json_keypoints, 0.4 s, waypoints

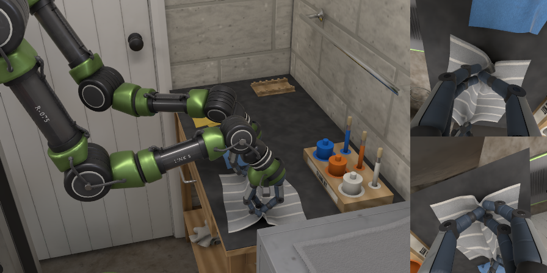R 594 -237 847, -2 0 -100, -97 25 2, 0, tips 0 2 141, 12 15 143, -12 -2 145. L 597 -56 844, -2 0 -100, 100 7 -2, 0, tips 0 8 141, 12 -3 146, -12 -6 144. Base. Camera 277 -1118 1649, 17 83 -53, 97 -22 -5
{"right": {"points": [596.5, -237.7, 967.1, 603.3, -239.7, 846.9, 584.0, -234.8, 847.4], "thumb": [0.0, 2.0, 141.4], "index": [11.5, 14.9, 143.1], "middle": [-11.5, -2.5, 145.0]}, "left": {"points": [599.5, -55.5, 963.8, 607.4, -54.9, 843.6, 587.4, -56.3, 844.0], "thumb": [0.0, 7.7, 141.4], "index": [11.5, -3.4, 145.9], "middle": [-11.5, -5.6, 143.6]}, "base": [0.0, 0.0, 0.000]}

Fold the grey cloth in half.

{"right": {"points": [590.6, -237.9, 981.5, 597.5, -240.0, 861.3, 578.1, -235.0, 861.8], "thumb": [0.0, 20.7, 128.6], "index": [11.5, 5.3, 139.9], "middle": [-11.5, -21.1, 134.1]}, "left": {"points": [592.1, -55.5, 977.9, 600.1, -54.9, 857.7, 580.1, -56.3, 858.1], "thumb": [0.0, -10.3, 132.2], "index": [11.5, 17.0, 135.0], "middle": [-11.5, 8.3, 136.6]}, "base": [0.0, -0.1, 0.000]}
